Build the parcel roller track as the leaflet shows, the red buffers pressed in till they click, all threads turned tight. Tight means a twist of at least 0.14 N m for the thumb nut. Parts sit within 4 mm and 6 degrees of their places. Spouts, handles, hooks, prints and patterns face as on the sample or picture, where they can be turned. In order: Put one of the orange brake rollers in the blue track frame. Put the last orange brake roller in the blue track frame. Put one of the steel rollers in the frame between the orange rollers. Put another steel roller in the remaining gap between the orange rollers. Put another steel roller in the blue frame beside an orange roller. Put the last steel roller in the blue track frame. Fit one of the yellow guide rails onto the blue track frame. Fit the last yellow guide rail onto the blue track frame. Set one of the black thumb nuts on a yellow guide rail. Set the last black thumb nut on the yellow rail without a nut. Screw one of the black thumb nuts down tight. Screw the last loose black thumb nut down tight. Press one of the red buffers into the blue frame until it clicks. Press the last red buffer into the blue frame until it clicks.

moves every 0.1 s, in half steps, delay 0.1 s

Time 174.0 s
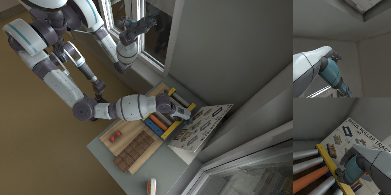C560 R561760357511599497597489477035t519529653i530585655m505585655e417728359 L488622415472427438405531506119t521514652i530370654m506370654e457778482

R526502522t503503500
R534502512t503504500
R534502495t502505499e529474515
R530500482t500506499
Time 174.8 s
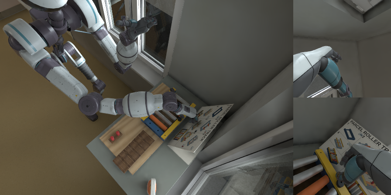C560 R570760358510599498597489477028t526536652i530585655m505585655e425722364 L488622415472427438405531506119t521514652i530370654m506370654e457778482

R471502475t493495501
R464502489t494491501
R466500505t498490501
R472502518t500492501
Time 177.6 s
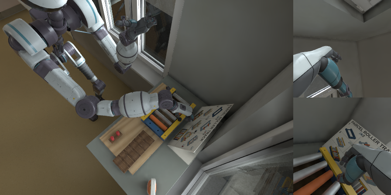C560 R566760363510599498597490477036t522529654i530585655m505585655e423725364 L488622415472427438405531506119t521514652i530370654m506370654e457778482

R523500467
R510502458t498503499
R494500454t495501500
R479500460t495499500e480500472
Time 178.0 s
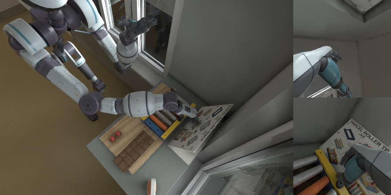C560 R571760357510599497597490477030t524534653i530585655m505585655e425722365 L488622415472427438405531506119t521514652i530370654m506370654e457778482

R467500476t496497500
R460502490t497494501
R460500506t500497501
R468500519
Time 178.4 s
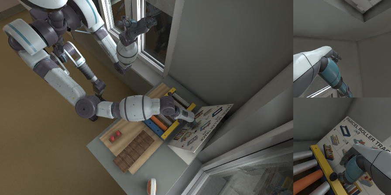C560 R565760352510599497597489477032t520533653i530585655m505585655e420724360 L488622415472427438405531506119t521514652i530370654m506370654e457778482

R479500530
R490502534t501500500
R498500523
hold
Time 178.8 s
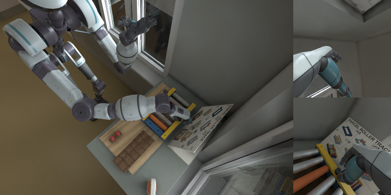C560 R560759357511599497597489477033t520531653i530585655m505585655e416728358 L488622415472427438405531506119t521514652i530370654m506370654e457778482

hold
hold
hold
R509500510
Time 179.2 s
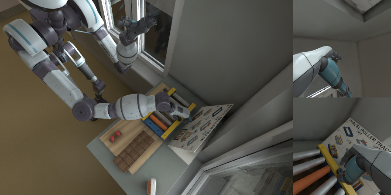C560 R560760359510599497597489477033t521531653i530585655m505585655e416729358 L488622415472427438405531506119t521514652i530370654m506370654e457778481

R521500519
R530500519
R534500512
R534502495t501504499
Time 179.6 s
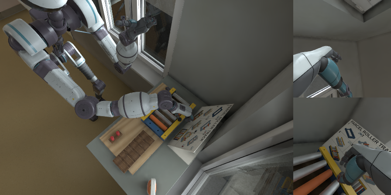C560 R564759362510599498597490477037t521527654i530585655m505585655e419727361 L488622415472427438405531506119t521514652i530370654m506370654e457778481

R531502484t500505499
R521502470t499505499
R511502462t496504499
R495502456t494503499
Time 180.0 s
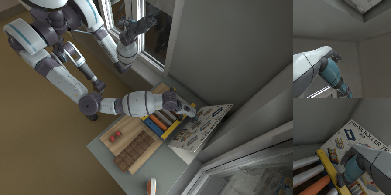C560 R570759359510599498597490477030t526534653i530585655m505585655e425722365 L488622416472427438405531506119t521514652i530370654m506370654e457778482

R481502459t493499500
R468504473t495497501
R464504489t496495501
R464502505t500496501e466520474
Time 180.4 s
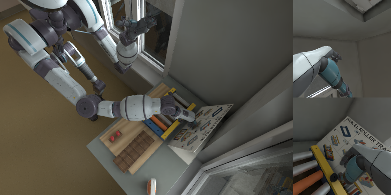C560 R565760352510599497597489477031t519534653i530585655m505585655e420725360 L488622415472427438405531506119t521514652i530370654m506370654e457778482

R469498516
R478500526t502498500
R491502535t502499500
R505500536
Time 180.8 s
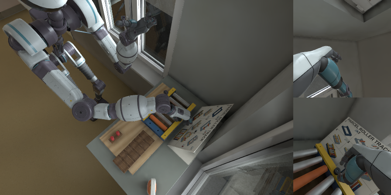C560 R560759357511599497597489477034t520531653i530585655m505585655e416728358 L488622415472427438405531506119t521514652i530370654m506370654e457778482

R517502533t501500500
R528500522
R536500511
R538498494t500501500
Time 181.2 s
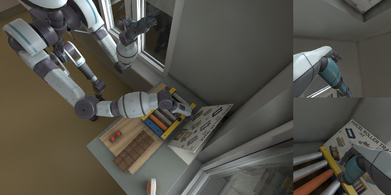C560 R565760362510599497597490477035t522529653i530585655m505585655e421726362 L488622415472427438405531506119t521514652i530370654m506370654e457778482

R535500483
R524502467t499503500
R510502460
R492502454t495502500
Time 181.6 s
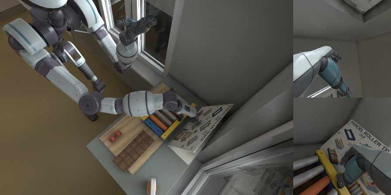C560 R571759359510599498597490477032t526532653i530585655m505585655e425723365 L488622416472427438405531506119t521514652i530370654m506370654e457778482

R477502460t495499500
R466502474
R460504488t496495500
R462502506t500497500e464522472
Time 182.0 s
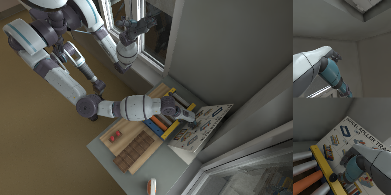C560 R566760352510599497597489477031t520533653i530585655m505585655e422723362 L488622415472427438405531506119t521514652i530370654m506370654e457778482

R470500518e470518479
R479500530t502500500
R491502537
R505500536
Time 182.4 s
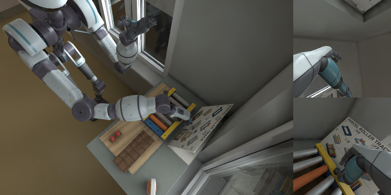C560 R560760357511599497597489477034t521531653i530585655m505585655e416728358 L488622415472427438405531506119t521514652i530370654m506370654e457778482

R517500533
R529500524
R536500511
R538500494
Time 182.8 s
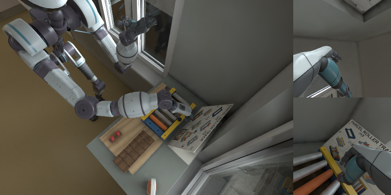C560 R564760362510599497597489477034t521530653i530585655m505585655e419728361 L488622415472427438405531506119t521514652i530370654m506370654e457778482

R534500481
R524502467
R510502458
R492502454t495501500
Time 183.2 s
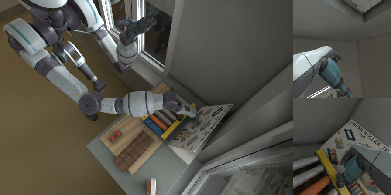C560 R571759359510599498597490477032t525532653i530585655m505585655e425722365 L488622416472427438405531506119t521514652i530370654m506370654e457778482

R477502460t495499500
R467502476
R460504490t497496501
R463500508t500498501e464522472
